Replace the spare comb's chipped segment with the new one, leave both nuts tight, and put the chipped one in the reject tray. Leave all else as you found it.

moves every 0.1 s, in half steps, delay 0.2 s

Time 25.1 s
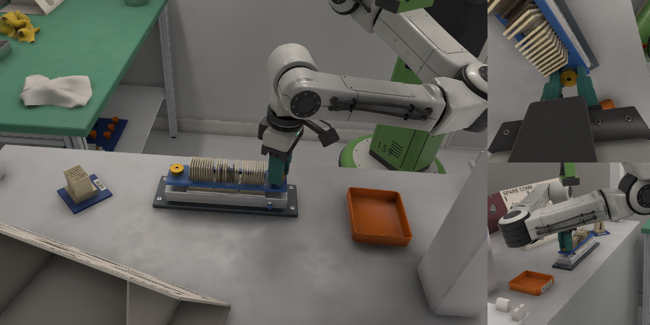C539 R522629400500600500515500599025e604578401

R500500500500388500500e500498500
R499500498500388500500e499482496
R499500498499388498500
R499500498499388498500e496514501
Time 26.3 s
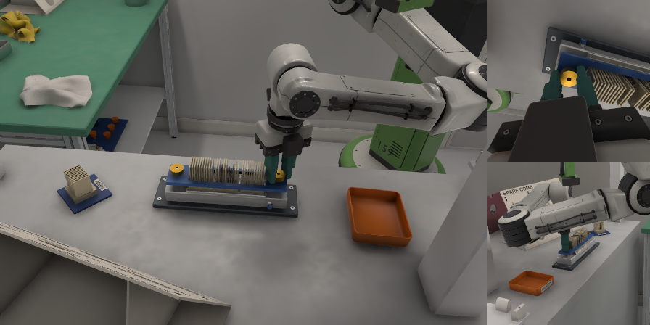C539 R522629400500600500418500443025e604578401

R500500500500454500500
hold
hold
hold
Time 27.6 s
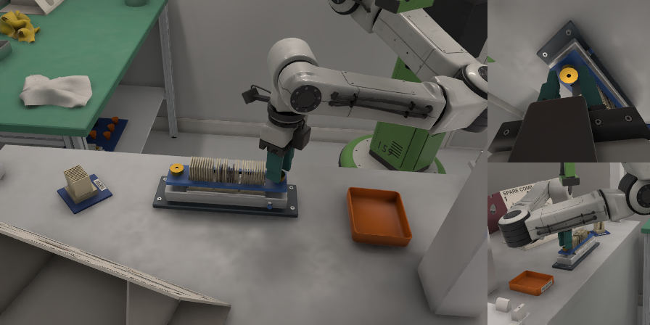C539 R522624400500600500446500416032e603578401

R500488500500566500500e502468496
R500496500500598500500e502486499
R500500500500610500500
R500500500500612500500e502488499
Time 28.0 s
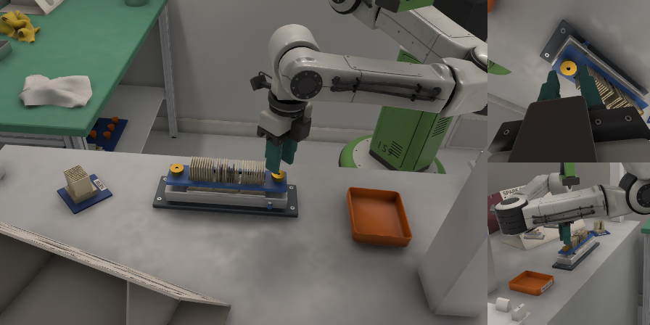C539 R522621400500600500412500453032e604570400

R500500500500612500500
R500500500500610500500
R501500502500610500500
R501498502500612500500
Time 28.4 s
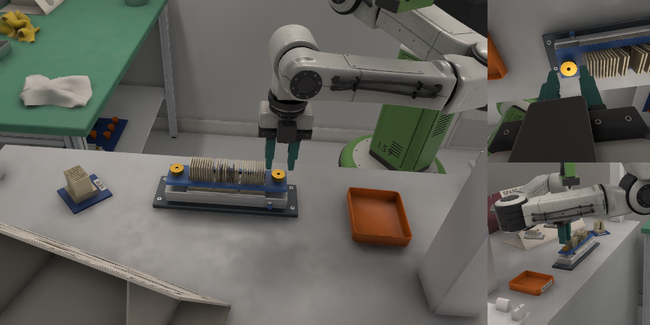C539 R522621400500600500405500531032e604568400

R500498500500612500500
R500500500500612500500
R500500500500612500500
R500498500500612500500e497504500
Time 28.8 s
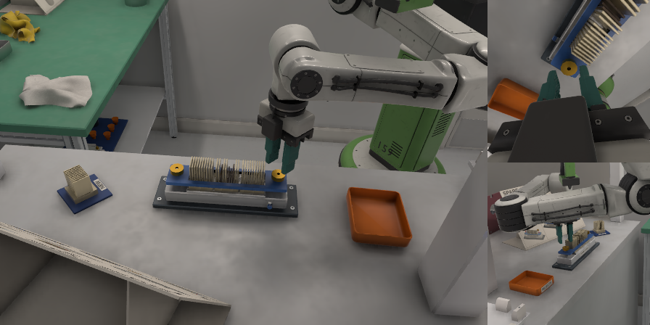C539 R522621400500600500448500585032e604568400

R500498500500610500500
R500500500500610500500
R500500500500612500500
R500500500500612500500
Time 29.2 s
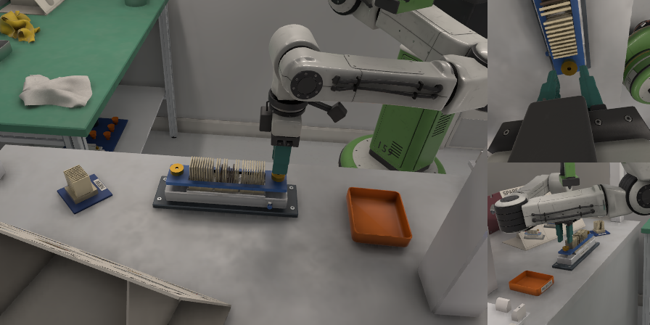C539 R522621400500600500535500594032e604568400

R500500500500612500500
R500500500500612500500
R500498500500612500500
R501498502500610500500
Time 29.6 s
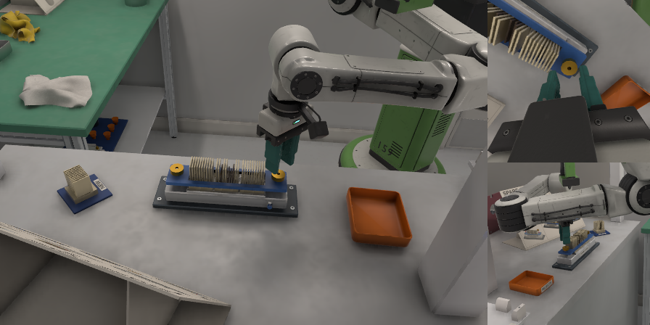C539 R522621400500600500592500540032e604568400

R501500502500610500500e501508502
R500500500500612500500
R500500500500612500500
R500500500500612500500
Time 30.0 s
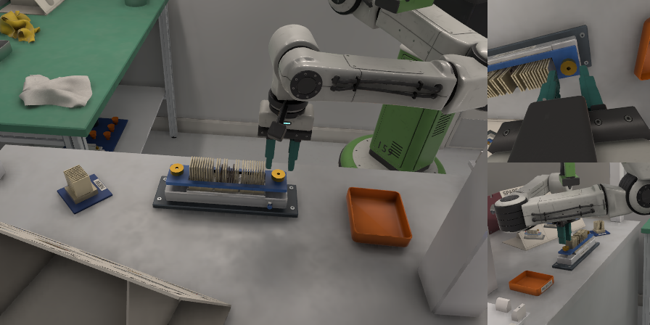C539 R522621400500600500592500461032e604569400

R500498500500612500500
R500508500500588500500
R500526500500544500500
R500538500
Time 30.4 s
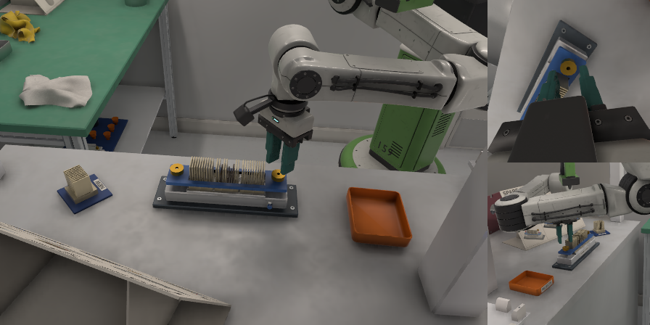C539 R522621400500600500550500414032e604568400

R500536500
R500524500
R501510502
hold
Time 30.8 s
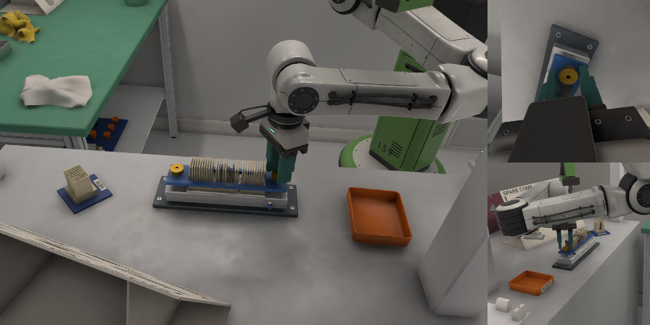C539 R522628399500600500546500411032e604572400

hold
R500500500
R500500500500500500468
hold
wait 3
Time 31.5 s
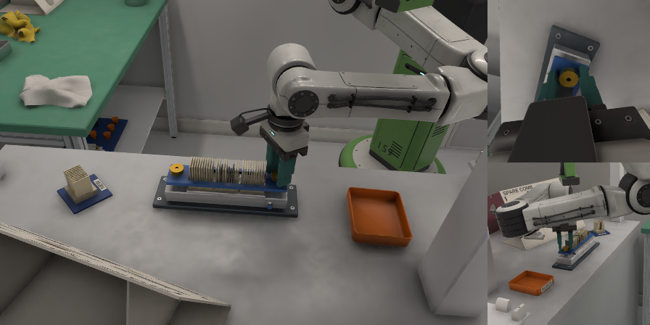C539 R522629400500600500546500411028e604573400

hold
R500500500500494500500
R500500500500456500500
R500500500500414500500
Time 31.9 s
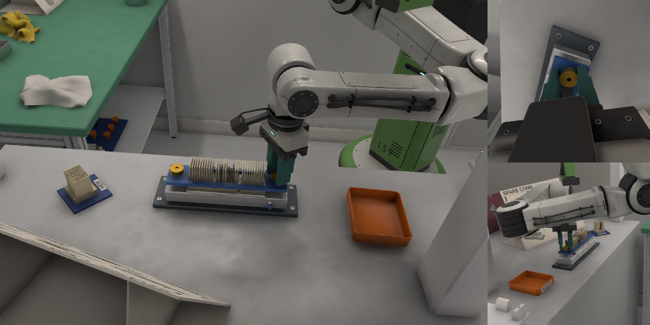C539 R522629400500600500547500412027e604573400

R500500500500392500500
R500500500500390500500
R500500500500388500500
R500500500500388500500e498520504
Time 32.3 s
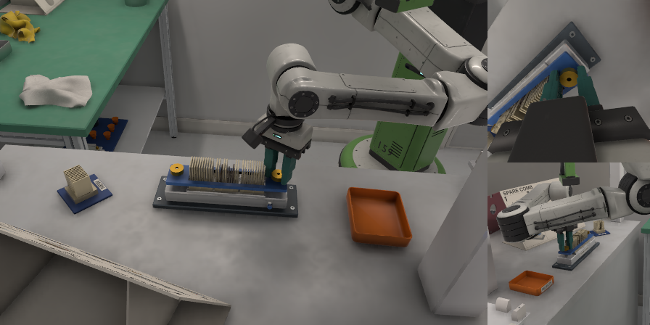C539 R522629400500600500596500471027e604577401

R500500500500388500500e498508501
R500500500500388500500e500488497
R500500500499388498500
R500500500499390498500e498508501
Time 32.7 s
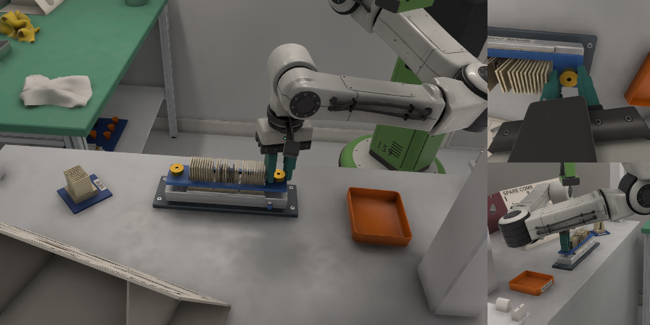C539 R522629400500600500587500550027e604579401

R500500500500390500500e497510503
R500500500500388500500e502490499
R500500500500388500500e502492499
R500500500500388500500
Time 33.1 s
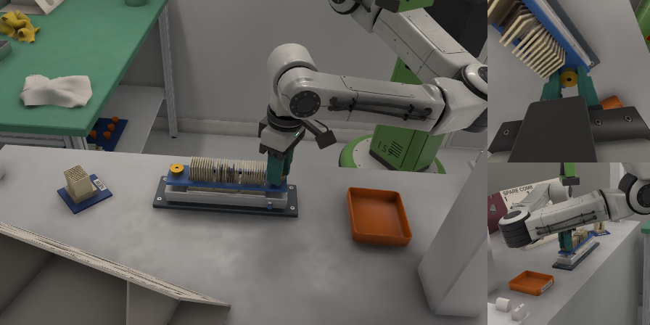C539 R522629400500600500525500597027e604579402

R500500500499388498500e498512501
R500500500499388498500e499486496
R500500500500388500500
R500500500500388500500e498506501
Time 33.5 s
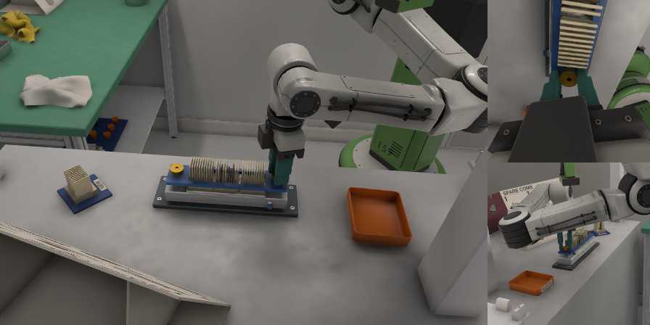C539 R522629400500600500456500590027e604579402

R500500500499388498500e498510501
R500500500499390498500e500488497
R500500500499390498500e500490497
R500500500499388498500
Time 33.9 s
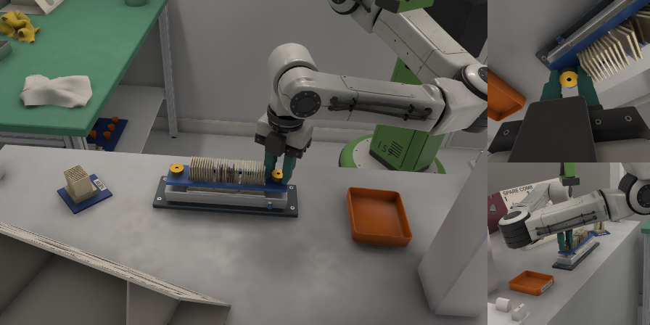C539 R522629400500600500405500530027e604579402

R500500500500388500500e500502500
R500500500500388500500e502482496
R500500500500388500500
R500500500500396500500
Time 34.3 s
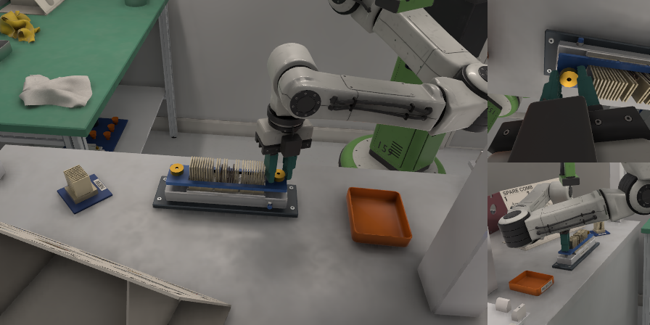C539 R522629400500600500412500452027e604578401

R500500500500434500500
R500500500500474500500
hold
hold
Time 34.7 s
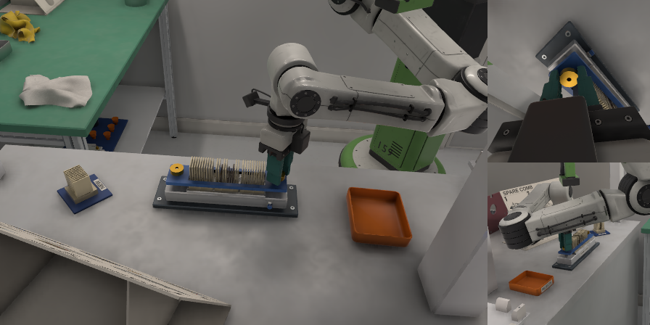C539 R522629400500600500446500416027e604581402

R500500500500500500510
R500500500500500500506
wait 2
R500498500
R500482500e499482496
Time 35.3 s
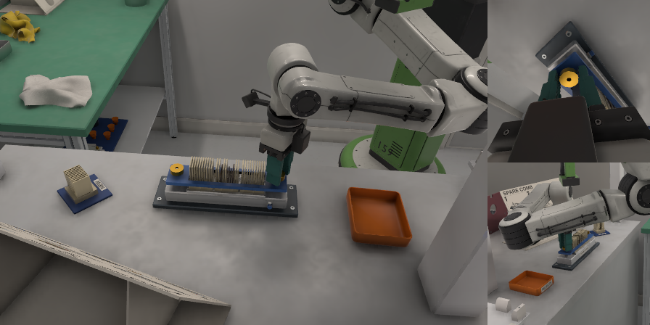C539 R522629400500600500446500416033e604581402

R500464500e499472493
R500460500e499456490
R500468500500508500500e502446490
R500482500500548500500e502456493
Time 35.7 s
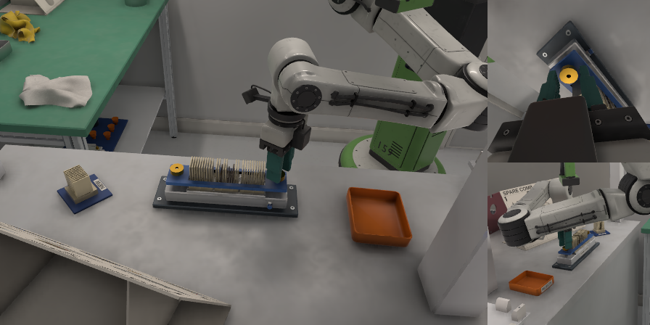C539 R522624400500600500446500416033e604576401

R500492500500592500500e500478497
R500500500500616500500e499486498
R500500500500620500500
R500500500500620500500
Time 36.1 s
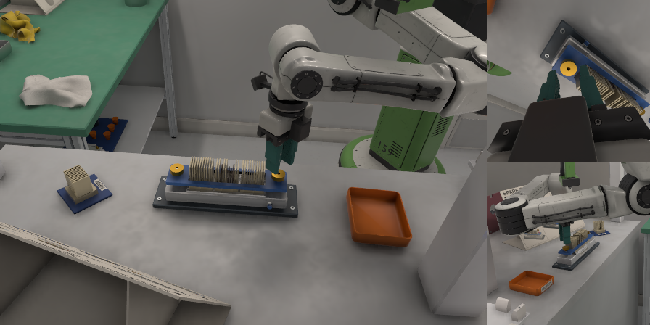C539 R522621400500600500415500447033e604569400

R501498502500622500500e500490500
R501498502500622500500e501502502
R500500500500620500500
R500500500500620500500
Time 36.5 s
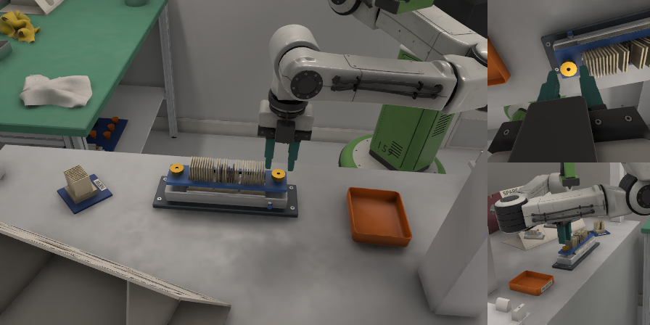C539 R522621400500600500405500531033e604568400

R500500500500622500500e499488498
R500500500500622500500e500502500
R500500500500620500500
R500498500500620500500
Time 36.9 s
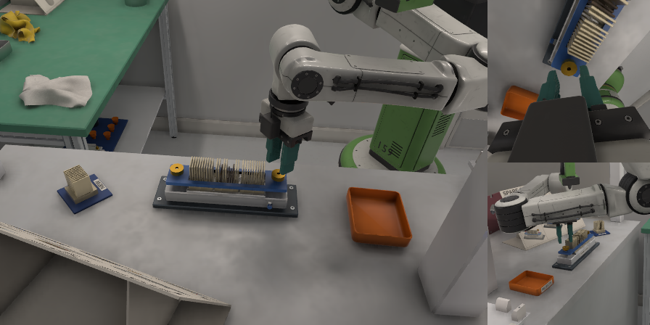C539 R522621400500600500463500593033e604568400

R500498500500620500500
R500500500500622500500
R500500500500622500500
R500500500500620500500
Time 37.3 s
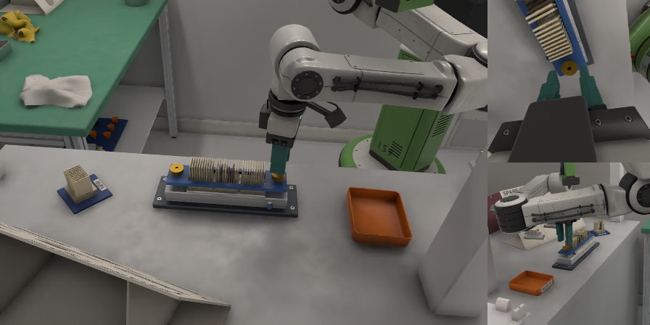C539 R522621400500600501547499588033e604568400

R501500502500620500500
R501498502498620501500
R500498500500622500500e503506500
R500500500500622500500
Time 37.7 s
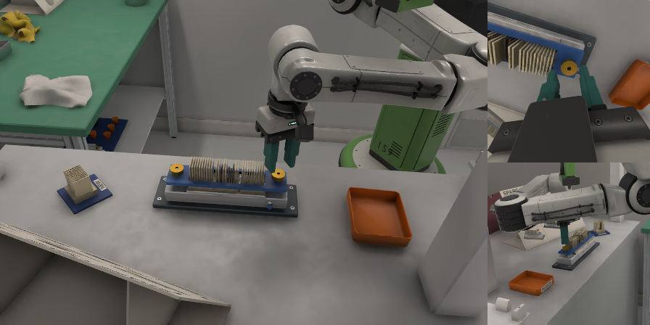C539 R522621400500600500599500510033e604568400

R500500500500620500500
R500498500500620500500
R500502500500612500500
R500518500500572500500
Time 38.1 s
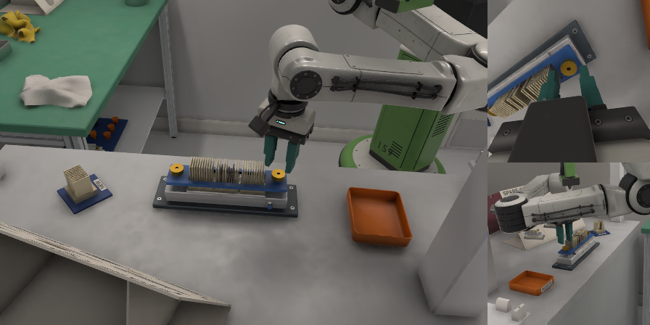C539 R522621400500600500572500430033e604568400

R500534500500528500500
R500538500
R500530503501500502500
R500518500
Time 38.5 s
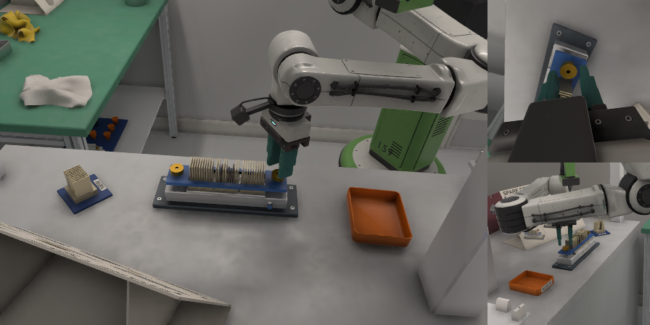C539 R522626400500600500546500411033e604571400

R500506500500500500500
hold
hold
hold
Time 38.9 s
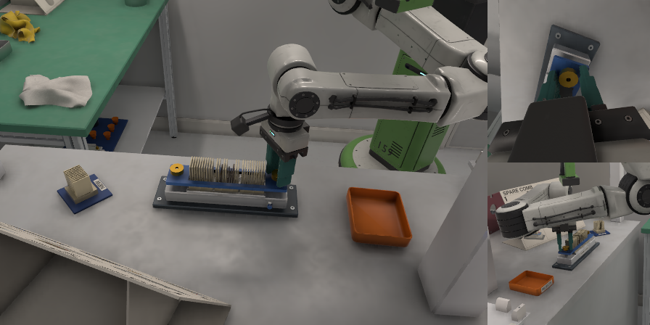C539 R522629400500600500546500411033e604573400

R500500500500500500467
hold
hold
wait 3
R500498500500492500500
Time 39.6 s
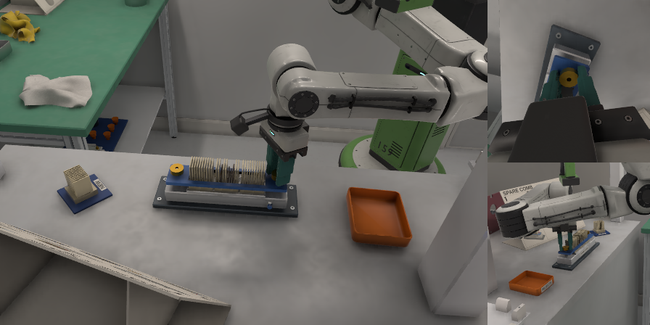C539 R522629400500600500546500411027e604573400

R500498500500456500500
R500498500500418500500
R500498500500396500500
R500498500500392500500
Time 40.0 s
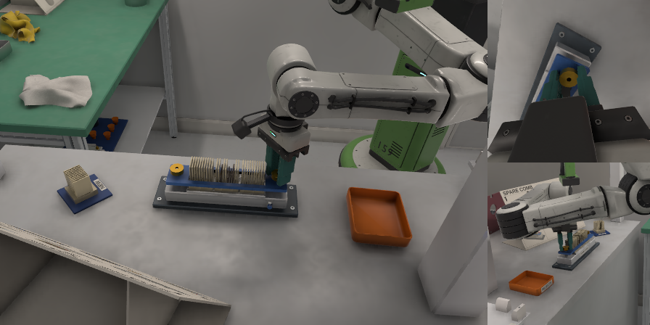C539 R522629400500600500570500428027e604575401

R500498500500392500500
R500498500500392500500
R500498500500390500500e498508501
R500498500500390500500e503486497
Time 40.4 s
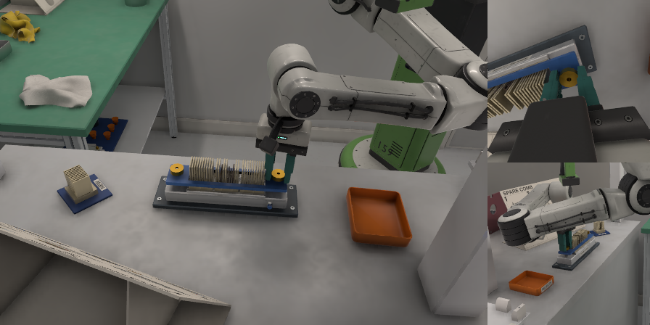C539 R522629400500600500600500498027e604580402

R500500500500392500500e500488497
R500500500500392500500
R498500501500390500500
R498500501500390500500e499492498
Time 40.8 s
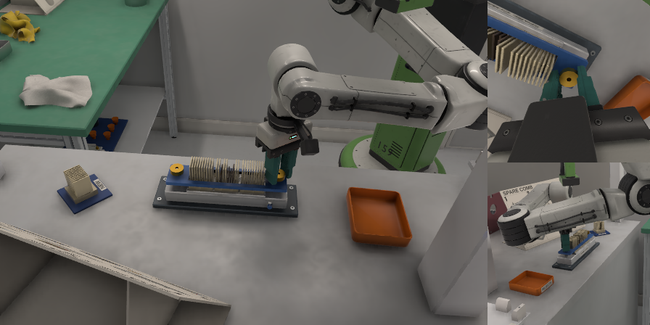C539 R522629400500600500572500569027e604579402

R498500501500392500500e499482496
R499500498500392500500
R499500498500392500500e497516503
R499500498500390500500e499492498
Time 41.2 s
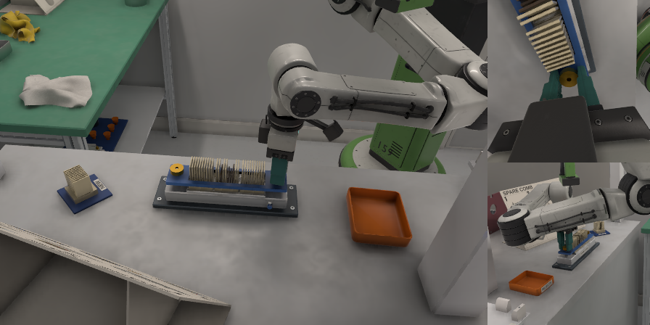C539 R522629400500600500502500600027e604580402

R499500498500390500500e500486497
R499500498500392500500
R499500498500392500500e497516503
R499500498500390500500e500490497
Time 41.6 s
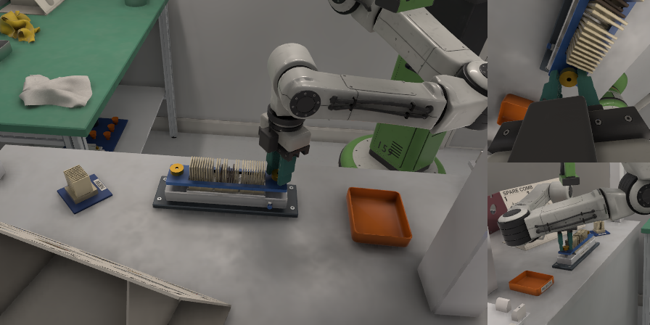C539 R522629400500600500430500572027e604579402

R499498498500390500500e499482496
R499496498500392500500
R499494498500392500500e498508501
R500492497499398498500e502484496
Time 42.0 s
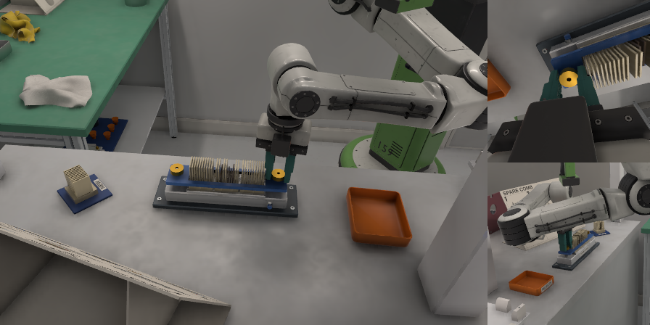C539 R522629400500600501400500492027e604579402

R502494499499434498500e500476494
hold
R500498500498496501500
hold
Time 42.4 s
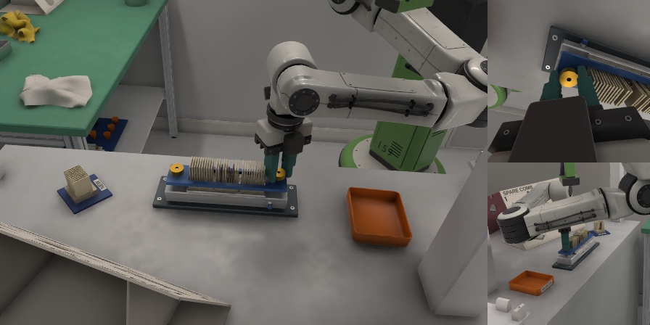C539 R522628400500600500411501455027e604577401

R500500500500500500500
R500492500
R500478500
R502466496500506500500
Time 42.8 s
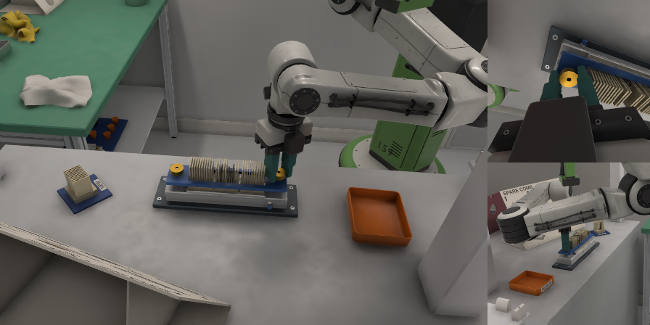C539 R522627400500600500411500454027e604577401

R505464493500514500500
R511472488500532500500
R516486479500556500500e517480504
R522502471500576500500e523486509
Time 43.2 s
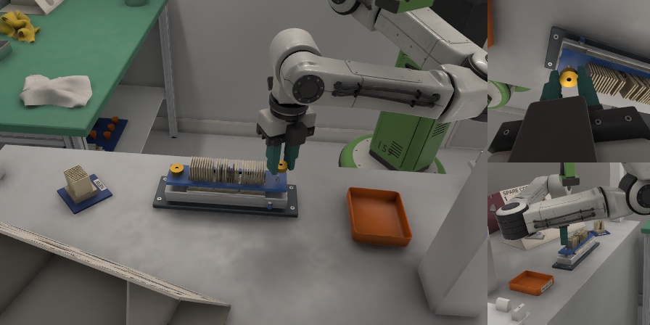C539 R523621398500600500406500465027e605573401

R527514467500588500500e523494512
R529520463500594500500e527498514
R529524463500598500500e524500513
R529526463500598500500e520498512
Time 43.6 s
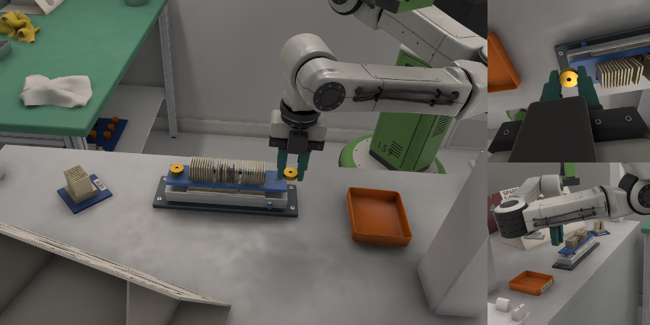C539 R528623391500600500403500524027e609571403

R530528464500596500500e520498512
R530530464500596500500e520500512
R529532463500598500500e520502512
R527536464498592501500e513504510
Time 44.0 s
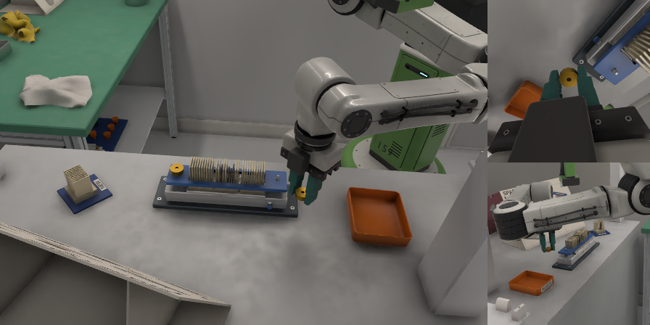C539 R535630383500600501449499586027e614571405

R525540468498582501500
R520544478499564498500
R512548487499540498500
R505544493500520500500
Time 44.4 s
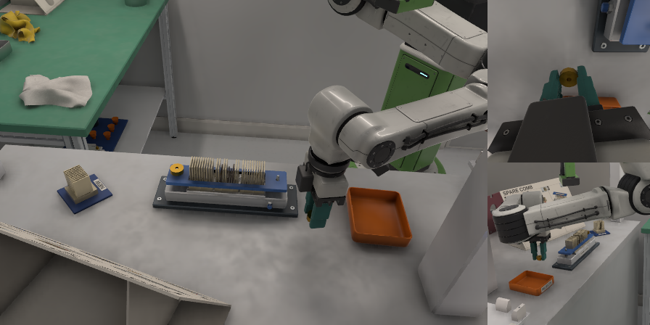C539 R539638377500600500496500600027e616573407

R502534499
R500520500
hold
hold
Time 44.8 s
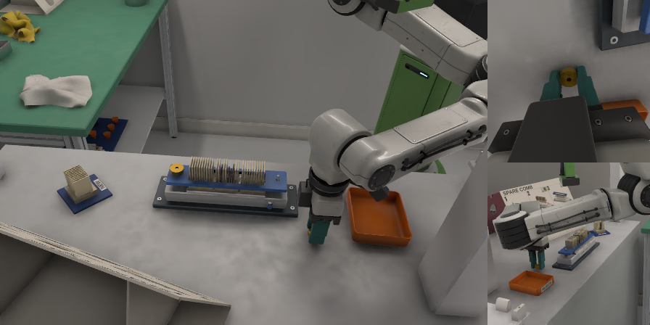C539 R540645376500600500505500600027e616577408

R500500500500500500510
hold
hold
hold
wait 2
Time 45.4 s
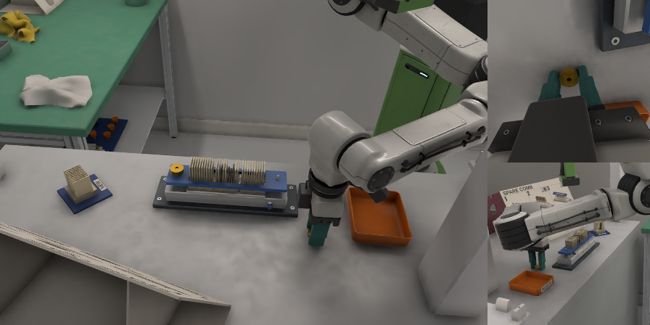C539 R540645376500600500505500600037e616577408

R498496501
R498484501
R498470501500502500500
R493454504500510500500
R481446505500524500500e491462486
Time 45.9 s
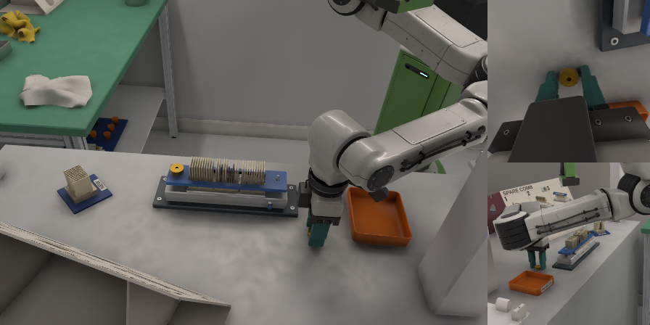C539 R540642376500600500505500600037e616576407

R456444513500550500500e471460475
R434448521500576500500e450464466
R420456529500592500500e438480463
R415462530500598500500e433510467
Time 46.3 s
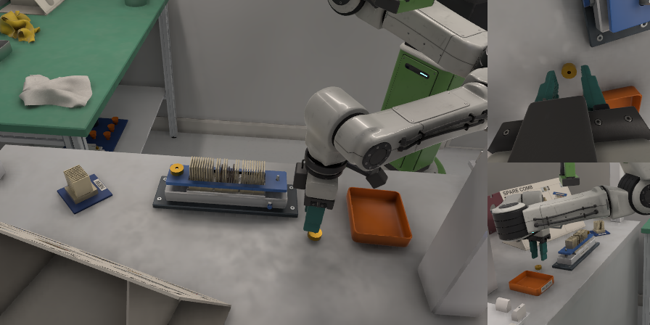C539 R531631379500600500538500592037e610568403

R412466529500600500500e426532471
R412468529500600500500e421524472
R414470531500600500500e420506473
R415470532500600500500e415504477
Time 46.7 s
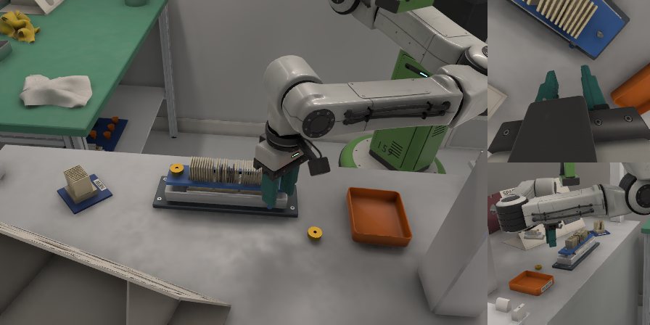C539 R516624384500600500585500552037e595571396

R413470534500600500500e415496480
R413474534501600502500e413494484
R413474534501600502500e412494488
R413474534500600500500e410494492
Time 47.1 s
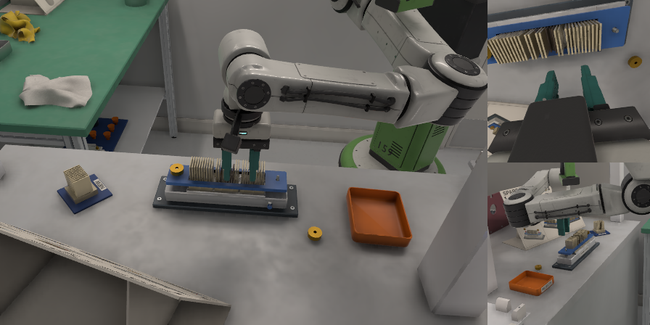C539 R498618391501600500598499482037e577571392

R415478535498600501500e411492497
R418484533498594501500e418496501
R432498528500578500500
R450514521500558500500
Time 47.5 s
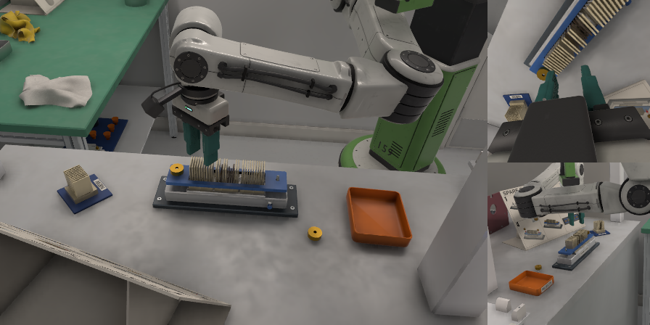C539 R478613399500600500556500417037e558569391

R472534510501534502500e479500502
R488550505e500500500
R498554501500490500500e506510500
R498550501500476500500e503524503
